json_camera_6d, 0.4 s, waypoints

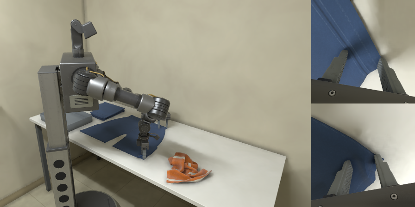R -78 333 1448, -4 93 36, 20 36 -91, 40. L 58 190 1829, -3 93 36, 98 -4 19, 54. Base. Camera 850, 4 -93 -36
{"right": {"position": [-0.078, 0.333, 1.448], "rotation": [0.980, -0.038, 0.197, 0.197, 0.360, -0.912], "gripper": 0.040}, "left": {"position": [0.058, 0.190, 1.829], "rotation": [-0.194, -0.360, 0.913, 0.981, -0.040, 0.192], "gripper": 0.054}, "base": [0.000, 0.000, 0.000]}

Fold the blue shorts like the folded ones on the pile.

{"right": {"position": [-0.079, 0.334, 1.454], "rotation": [0.980, -0.038, 0.196, 0.197, 0.360, -0.912], "gripper": 0.031}, "left": {"position": [0.058, 0.191, 1.829], "rotation": [-0.193, -0.360, 0.913, 0.981, -0.039, 0.192], "gripper": 0.054}, "base": [0.000, 0.000, 0.000]}
